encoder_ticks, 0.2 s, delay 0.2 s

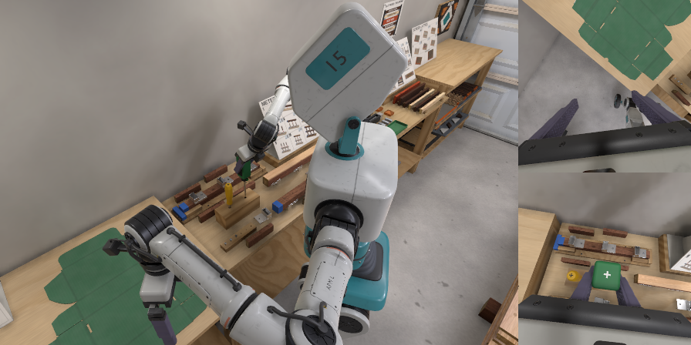R joints 110 37 -107 128 -107 90 -62, 442 -182 231, 44 -23 -87, -47 -88 0, 42. L joints 4 110 14 105 114 -101 38, 346 455 358, 0 0 -100, 33 -94 0, 128. Torso joints 357. Base. Camera 63 718 1020, 25 -72 -64, -95 -32 -1
3297,2469,825,3504,827,3075,1347,42,2091,3294,2205,3240,3341,897,2484,128,357,0,0,2048

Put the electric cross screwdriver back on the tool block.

3275,2463,811,3504,798,3066,1361,32,2092,3293,2204,3240,3340,896,2484,128,357,0,0,2048
